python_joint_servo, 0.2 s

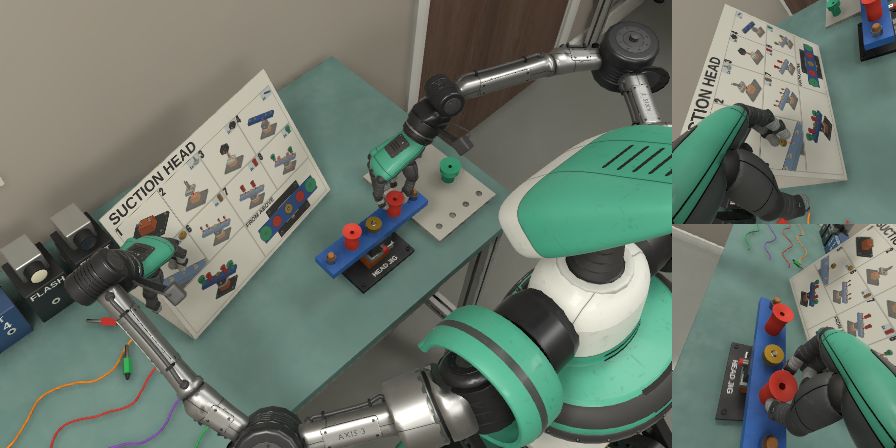R joints 106 46 -96 112 109 -51 -7, 421 -5 985, -15 7 -99, 33 94 1, 12, tips 16 27 124, 16 63 125, 7 45 63, -10 43 56, -22 42 51. L joints 64 61 -23 74 95 -99 -52, 520 418 1052, 1 0 -100, -51 86 0, 65, tips 15 -7 125, 24 -87 126, 7 -87 125, -10 -41 66, -21 -39 59. Torso joints 237. Base. Camera -102 610 2099, 41 -37 -83, -68 -74 -1
right.servo_j([1.852, 0.795, -1.684, 1.958, 1.901, -0.885, -0.117])
right.gripper.move(0.012)
right.move_thumb(0.016, 0.027, 0.124)
right.move_index(0.016, 0.063, 0.125)
right.move_middle(0.007, 0.045, 0.063)
right.move_ring(-0.010, 0.043, 0.056)
right.move_little(-0.022, 0.042, 0.051)
left.servo_j([1.125, 1.067, -0.393, 1.300, 1.651, -1.726, -0.902])
left.gripper.move(0.065)
left.move_thumb(0.015, -0.007, 0.125)
left.move_index(0.024, -0.087, 0.126)
left.move_middle(0.007, -0.087, 0.125)
left.move_ring(-0.010, -0.041, 0.066)
left.move_little(-0.021, -0.039, 0.059)
torso.move(0.237)
base.move(0.000, 0.000, 0.000)

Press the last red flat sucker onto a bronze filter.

right.servo_j([1.843, 0.789, -1.690, 1.956, 1.891, -0.876, -0.116])
right.gripper.move(0.000)
right.move_thumb(0.019, 0.061, 0.110)
right.move_index(0.021, 0.033, 0.111)
right.move_ring(-0.010, 0.043, 0.055)
right.move_little(-0.021, 0.041, 0.051)
left.servo_j([1.128, 1.065, -0.395, 1.295, 1.649, -1.727, -0.904])
left.move_middle(0.007, -0.086, 0.125)
